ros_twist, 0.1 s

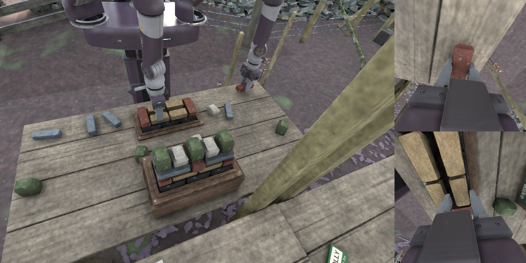R 299 11 888, 0 0 -100, 100 10 0, 45. L 136 498 843, 0 -1 -100, -96 -28 0, 39. Base. Camera 877 -15 1513, -57 21 -79, 24 97 8

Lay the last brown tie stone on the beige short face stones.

right_twist: {linear: {x: -0.019, y: -0.141, z: 0.040}, angular: {x: 0.00, y: -0.01, z: -0.64}}
right_gripper: {position: 0.055}
left_twist: {linear: {x: 0.062, y: -0.139, z: 0.088}, angular: {x: 0.01, y: -0.01, z: -0.67}}
left_gripper: {position: 0.029}
cmd_vel: {linear: {x: 0.000, y: 0.000}, angular: {z: 0.00}}
